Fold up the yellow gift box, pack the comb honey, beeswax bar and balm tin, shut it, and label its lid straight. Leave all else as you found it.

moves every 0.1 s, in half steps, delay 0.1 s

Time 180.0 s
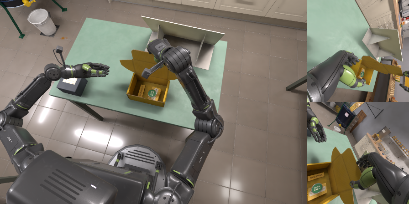C570 R498651353498598522452480586060t515509625i521584625m504584625r487584622l473587609e547660281 L432678356598510482494430429060t515491624i521415625m504416625r487415621l473413609e335669289

hold
R500500489 L501498499
R497504480
R496508476
R495510474
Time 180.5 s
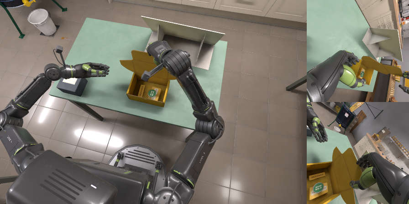C570 R497651350498597523453479585060t515509625i521584625m504585625r487584622l473587609e548661280 L432678356598510482494430429060t515491624i521415625m504416625r487415621l473413609e335669289

R495512472
R493514467
R490516465
R490520462
R490526459
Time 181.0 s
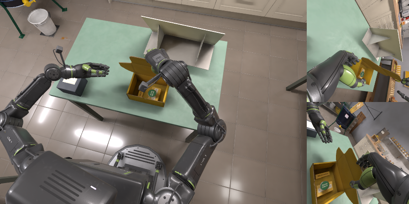C570 R494653342498597525453477585060t515509625i521584625m504585624r487584622l473587609e551664277 L432678356598510482494430429060t515491624i521415625m504416625r487415621l473413609e335669289

R490534459
R492542463
R493550467
R496554473m500501503
R497552477m500502503
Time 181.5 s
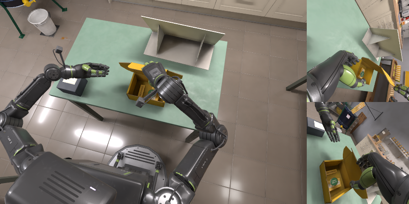C570 R491662332498597524452478585060t515509625i521584625m504583625r487584622l473587609e553671273 L432678356598510482494430429060t515491624i521415625m504416625r487415621l473413609e335669289

R497550480m500502502
R496548482
R497548486m500502500
R500550492m500503500
R501550496
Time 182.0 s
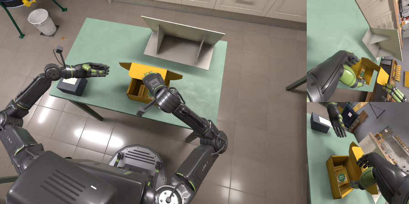C570 R491675328498597523453479586060t515509625i521584625m504584626r487584622l473587609e555680266 L432678356598510482494430429060t515491624i521415625m504416625r487415621l473413609e335669289

R503546500
R501528501
hold
Rm500499499
hold
R504498493m500499499r501501500 L504496501
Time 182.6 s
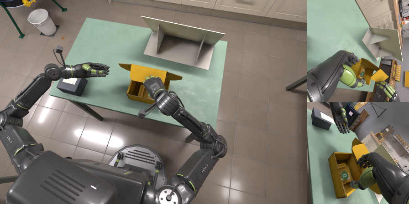C570 R491681329498597523453479586061t515509625i521584625m504585626r487584621l473587609e556683264 L432678357598510482494430429060t515491624i521415625m504416625r487415621l473413609e335669289

R520488466 L517494520
R534480438497502506500 L532490541
R540480421486516525500 L542488548
R540486421474532548500l500499500 L539488546500498500500
R547490454467542561500r499500500 L522492526
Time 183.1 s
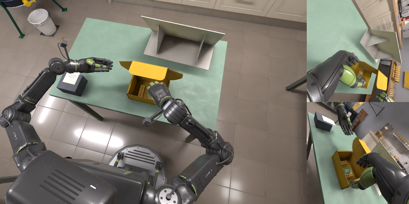C570 R496678317491598519459479589060t515509625i521584625m504585625r488585621l473588609e562683255 L438677365598510482494430429060t515491624i521415625m504416625r487415621l473413609e342671296

R554494492463546565500 L507496507
R559496517463548565500
R563498527463548565500
R565498532464548566500
R563500530466548565500
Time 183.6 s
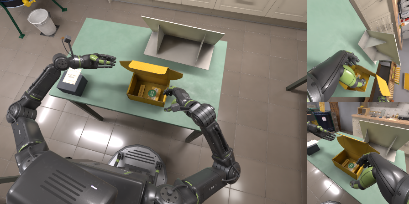C570 R510676315439579503508502600060t515509625i521584625m504585625r487585621l473587609e567689239 L441676368598510483494430429060t515491624i521415625m504416625r487415621l473413609e346672300

R562502526466548565500
R559500529466546565500
R559500543467542561500
R559500560470540555500
R556500580473536546500e481506549 L499498499
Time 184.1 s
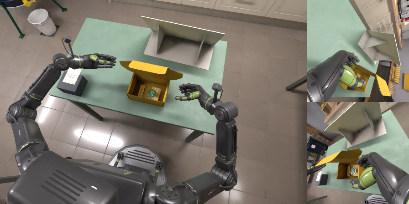C570 R526675325408533519534548581060t515509625i521584625m504585625r487585621l473587609e565694234 L441676368598510483495430429060t515491624i521415625m504416625r487415621l473413609e346672300

R552500587478530538500 Le499494501
R529500555489518523500
R508498517
hold
hold
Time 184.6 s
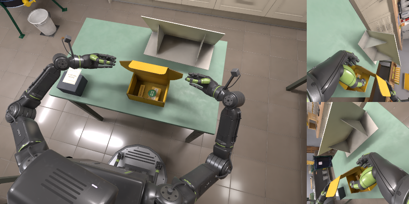C570 R536675342407510536532570564060t515509625i521584625m504585625r487585621l473587609e561694244 L441676369598510483495430429060t515491624i521415625m504416625r487415621l473413609e346671299

hold
R499498499500500500500
L500498500
L497498500
hold
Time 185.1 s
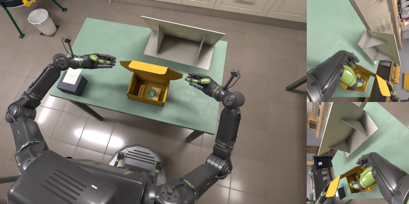C570 R536675342407510536532570564060t515509625i521584625m504585625r487585621l473587609e561694244 L441676368598510483495430429060t515491624i521415625m504416625r487415621l473413609e346671300

hold
hold
R490498499 L510498493
R480500500 L518500487
R475500500 L521500487500502500500
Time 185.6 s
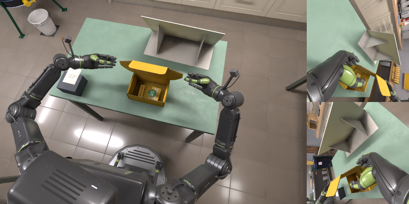C570 R534675342407510536532570564060t515509625i521584625m504585625r487585621l473587609e560695244 L443676367598510483495430429060t515491624i521415625m504416625r487415621l473413609e346672300

R475500500500502500500 L518500487
R483500500 L513498490
L504498496
R500498497
hold
R500498497 L500498497
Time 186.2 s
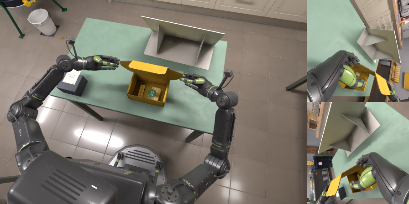C570 R530675342408510537533570564060t515509625i521584625m504585625r487585621l473587609e559696244 L445676366598510482494430429060t515491624i521415625m504416625r487415621l473413609e347672300

R496498493 L503498489
R489498486 L506498480
R483498474 L503498469
R478498466 L499498459
R469498460 L505498451
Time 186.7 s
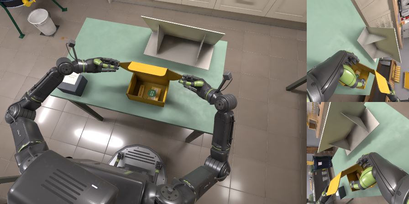C570 R528675338408510538534570563061t515509625i521586625m504585625r487585621l473587609e560697240 L446677360598510483495430429061t515491624i522414625m504416625r487415621l473413609e344671298

R461498460 L512498446i499502500
R455496466 L520498446i498504500m501498501
R448496473i500496500 L529498449i498506500
R445498481 L537498455i498507500m502496501
R446498488i500496500 L541498462i498507500
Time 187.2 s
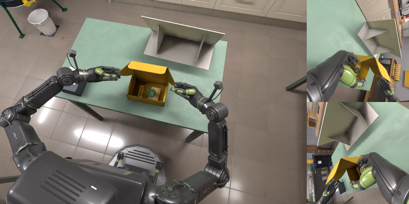C570 R516675329408511538534570563061t515509625i521585625m504585625r487585621l473587609e559701235 L451676347598510483495430429060t515491624i522412625m503419625r487415621l473413609e341671295

R451498495i500497501 L543498469i498508500m502494500
R460498497499498501500 L536498473
R504494493493500504500i501499501 L494494494493500501500i497510500m502494499
R552492488487502507500 L450490518484498501500i497511500m502494500
R572488494480504508500i501501500 L435488533479496501500i497511500
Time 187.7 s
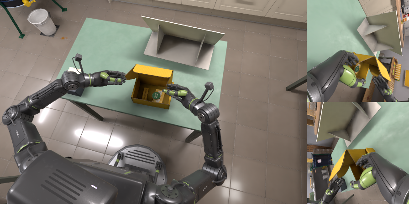C570 R514675328408510538532574559059t515509625i521582626m504585625r487585621l473587609e559700236 L452676345598509483496426433060t515491624i521414625m504417625r487415621l473413609e341670296

R571486512473506510500 L446488548472494505500i498510500m501494500
R555484556459508512500i500502499 L480482576459492510500i499509500m501493501e542480548
R537484589450510515500t500504499i499496499m500495500r500495500l500495500 L515480595452492514500t500495500i500505500m501501501r500505500l500504500
R519492574486496506500t500511499i499488499m500488500r500488500l500488500 L523492572484504504500t500488500i501500500m500511501r500512500l500512500
R510508535531478495500t500511500i500488500m500488500r500488500l500488500 L512508535530520488500t500488500i501498500m500512500r500512500
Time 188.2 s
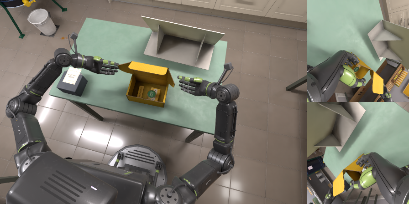C570 R527672343408511537525590535051t515513624i521578625m504580625r487580622l473581609e561687252 L448673365598511483503409458052t515486624i521418626m504419626r487420621l473418609e352667306

R504512510555472491500t500511500i500490500m500489500r500489500l500490500 L501512513553528476500t500489500m500512500r500511500l499511500
R503510506561470491500t500508500i500496500m500495500r500495500 L500512508557530475500t500499500i500505500m500500499r500502500l500502500
R504514513561470491500t500503500i500497500m500496500r500496500 L503514514555530476500t501490498i500512499m500501499r500501500l500501500
R507518518559470492500t500502500 L505516520555530476500t502479494i499519498m500505498r500501500l500501500
R506516517559470492500t500503500i500497500 L507516518555532476500t503470490i499520496m500508498r500503500l500503500
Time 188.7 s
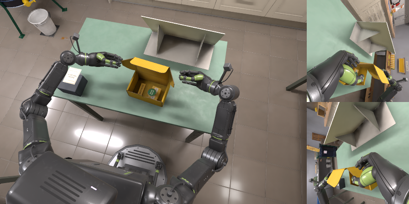C570 R528676346401505513514556582030t515524624i521568625m504569625r487569622l473571609e555695252 L449677368591504459468444423026t516470623i521427625m504431624r487429622l473427609e358679305

R504512516561470491500t500501500i500500501 L506514514558532476500i499516496m500507498r500504500l500504500
R504510513559470489500i500501500 L504512513558530476500t500493498i500509498m500501500
R501510510557470489500i500501500 L504510510554530478500t497524508i500499502m500491504r501500500l499500500
R500506506538482493500 L504506504535520485500i500497503m500488505r500498500l500499500
R499502501514494497500 Lt498520506i500498502m500486505
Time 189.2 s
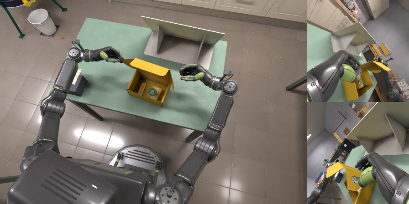C570 R529680349401511491492509599028t515525624i521568625m504568625r487569622l473571609e549693262 L450680372579511440440491420019t516467623i521429626m504437624r488432621l472430609e374685310

Lm500488503
Li500504500m500489503
Li499506499m499490502
Li499508498m499490502
Li499510498
Li499511498
Li499512497
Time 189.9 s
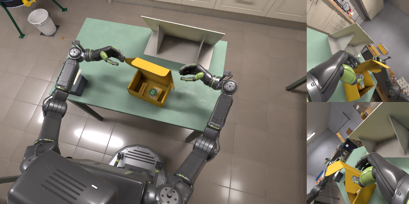C570 R529680349401512491492508599028t515525624i521568625m504568625r487569622l473571609e549693262 L450680372579511440440492420031t515475625i522426627m504433625r487431621l473429609e374685310

Li499513497m499489502
Li499514497
Li499515497m499488503
L497502497501498501500i499516496
L483504503504490501500m499487503
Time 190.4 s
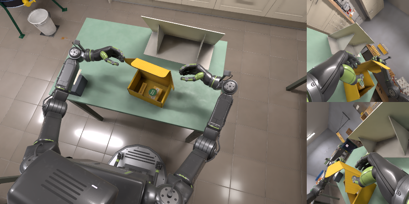C570 R529680349401512491492508599028t515525624i521568625m504568625r487569622l473571609e549693262 L450680372579511440440492420030t515475625i522427626m504434624r487431621l473429609e374685309

L472510508504482501500i499517496
R499498499 L480522517506472500500i498518495m499486503
L496532521508470500500m499486503
L503530514504480501500i498518495m499485504e489516486
Li498518495m499484504
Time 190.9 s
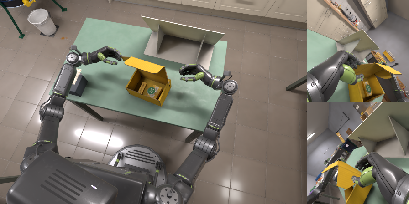C570 R529680349401512491492508599028t515525624i521568625m504568625r487569622l473571609e549693262 L446685376590513458458497409028t515475625i521434624m503430626r487431621l473429609e368691304

Li500498501m501502500
L500494497501500501500i501489504m501510498
R502498487503498497500t500497500i500503500m500503500r500503500l500503500 Li501487504m501511498
R513500448513492479500 Lm500506498
R525502405524486459500
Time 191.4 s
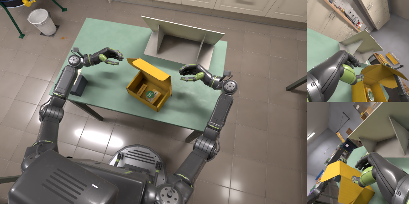C570 R529680347402515490490506599031t515524624i521570625m504570625r487570622l473573609e551694259 L447687377590514459459497409028t515475625i521434625m504430626r487431621l473429609e367691304

R522502391532484449500
R508504394533482445500
R484508404536478437500
R461512415542476431500
R447514420543474430500
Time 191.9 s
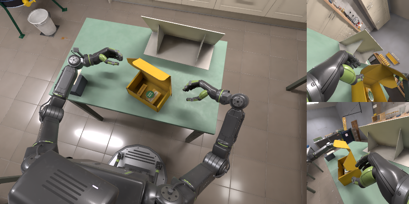C570 R532684319426567488471485595034t515522624i521571625m504571625r487572622l473574609e560698240 L447686377590514459459497409028t515475625i521432625m504431625r487431621l473429609e367691304

R440516425542476428500
R433518437543476427500
R428520456543474430500
R422522487543474430500e493502518
R418524516542476428500e480504554
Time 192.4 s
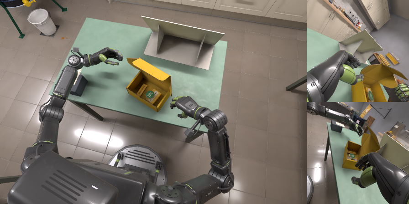C570 R517691305488598514438482576034t515522624i521571625m504571625r487572622l473574609e562698232 L447686377590514459459497409028t515475625i521432625m504431625r487431621l473429609e368691304

R416524543543476430500e465506576
R423526556542478434500e456512577
R450532549529484455500
R481538538514492480500
R504542530506498494500
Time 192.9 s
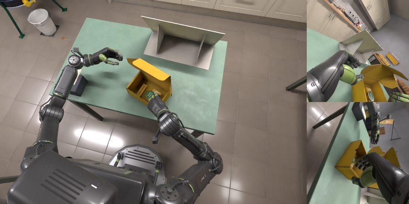C570 R500699318534582546419500559034t515522624i521571625m504571625r487572622l473574609e554701246 L447687377590514459459497409028t515475625i521432625m504431625r487431621l473429609e368691304

R515546524
R520548523
R518542521
R511524511
R504508501
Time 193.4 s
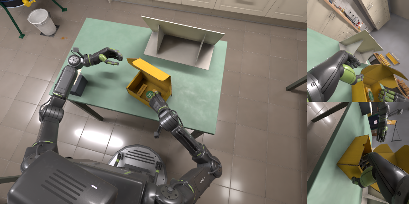C570 R504711325535581547419500559034t515522624i521571625m504571625r487572622l473574609e554703241 L447687377590514459459497409028t515475625i521432625m504431625r487431621l473429609e368691304

hold
hold
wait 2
R499496499
hold
hold
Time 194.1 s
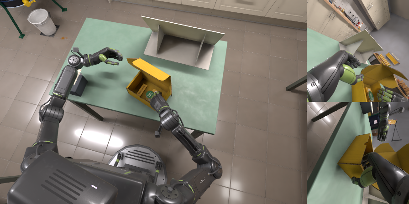C570 R504712325534581548419500559034t515522624i521571625m504571625r487572622l473574609e554703241 L447687377590514459459497409028t515475625i521432625m504431625r487431621l473429609e368691304

hold
Rt500506500i500495500m500495500r500495500l499495500
hold
Ri500495500m500495500r500495500l500495500
Rt500504500i500495500m500495500r500495500l500495500
R503498497t500504500i500495500m500495500r500495500l500495500
Rt500504500i500495500m500495500r500495500l500495500
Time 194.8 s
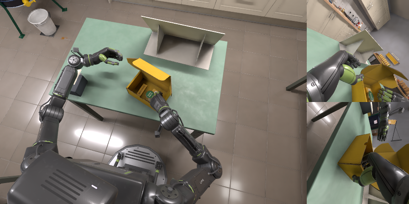C570 R504712325534581548419500559022t515528624i521565625m504565625r487566622l472568609e554703241 L447687377590514459459497409028t515475625i521432625m504431625r487431621l473429609e368691304

R500498497t500504500i500494500m500495500r500495500l500495500
Rt500504500i500495500m500495500r500495500l500495500
Rt500504500i500494500m500495500r500495500l500495500
Rt500504500i500494500m500495500r500495500l500495500
Rt499500500i500497500m500497500r500495500l500495500
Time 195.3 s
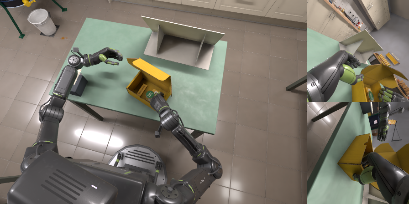C570 R504711325534581548419500559008t515534625i521557626m504557626r487557622l472559609e554703241 L447687377590514459459497409028t515475625i521432625m504431625r487431621l473429609e368691304

Rt500510497i500495498m500498499r500495500l500495500
R501498499t502520492i499491495m500497497r501497499
Rt503527488i499488494m500495496r501495498
Rt503526489m500495497l500499500
Ri499487495m500494498l500499500
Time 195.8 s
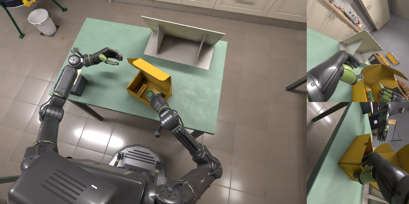C570 R504712325534581548419500558004t516536624i521555625m504556625r487555622l472554609e554703241 L447687377590514459459497409028t515475625i521432625m504431625r487431621l473429609e368691304

R503496497
Rt502524490l500499500
hold
R500498497
R501498499500498500500 L496498493500498500500
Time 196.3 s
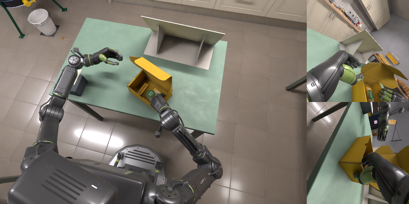C570 R504711325535581548419500558004t516536624i521556625m504556625r487555622l472553609e554703240 L447687377590514459459497409028t515475625i521432625m504431625r487431621l473429609e368691304

R506496503500496500500 L490498484500492500500
R508496509500492500500 L483498477500488500500
R510498513501486501500 L479498473500488500500
R513500518500480500500 L478498472500486500500
R514498523500476500500 L479498470500486500500
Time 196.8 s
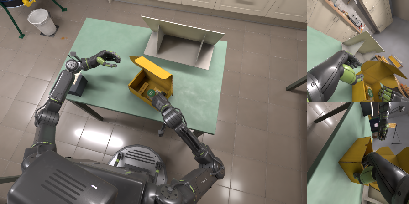C570 R506712328530581550414500551004t516537624i521556626m504555625r487554622l472552609e558700240 L443687372594514467468497405028t515475625i521432625m504431625r487431621l473429609e358693296

R517498526500476500500i499485494r501495498 L482498473500488500500
R515498524501478501500 L486498480500492500500
R513498524501478501500 L490498484500494500500
R513498524500480500500 L493496487501494499500
R510498518500484500500t500523490 L493498490
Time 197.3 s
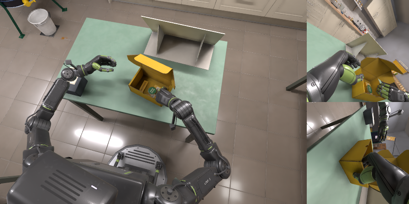C570 R509711334519581555405500533004t517537624i522556626m504555625r488553622l472552609e561696242 L439687367596514476476497403028t515475625i521432625m504431625r487431621l473429609e351693290

L497498494
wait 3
Rt499522491i498484493
hold
hold
R500500497 L500496497
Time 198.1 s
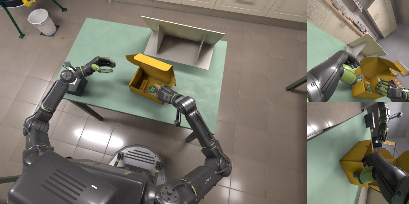C570 R510712337515581557403500526004t516537624i520556626m504555625r488553622l472552609e561694244 L438686366596514478478497403028t515475625i521432625m504431625r487431621l473429609e350694288

hold
L500498497
hold
L503500503500502500500
L515504533500512500500
L531508562500522500500
L542508571500526500500
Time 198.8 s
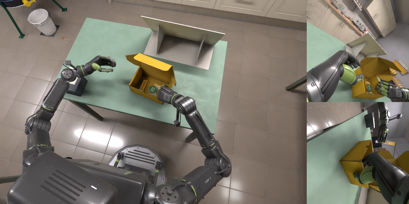C570 R510712337515581557403500526004t516537624i520557626m504555625r488553622l472552609e561694244 L439687369596514474474497403028t515475625i521432625m504431625r487431621l473429609e354694292

L545508560500524500500
L548506526500514500500
Rt499522491 L550504496
R500498497 L545504483
L540502478
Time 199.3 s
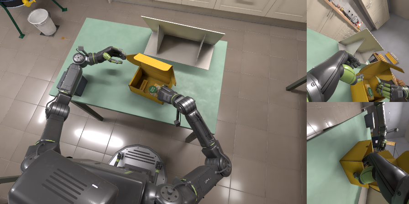C570 R510712337515581557403500526004t516537624i520557626m504555625r488553622l472552609e561694244 L454690380590513458458498409028t515475625i521432625m504431625r487431621l473429609e376691306

L523500475500496503500e485510487
L502498470500492503500e466510480
L490500467500492500500e461514471
L488500465500492497500
L488500465499492499500
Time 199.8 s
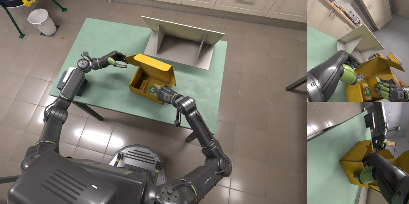C570 R510712337515581556403500526004t516537624i520557626m504555625r488553622l472552609e561694244 L457690373591514462462497408028t515475625i521432626m504431625r487431621l473429609e370694302

L488498467500494500500
Rt498522491 L493498479
hold
L501498499500500500500
hold
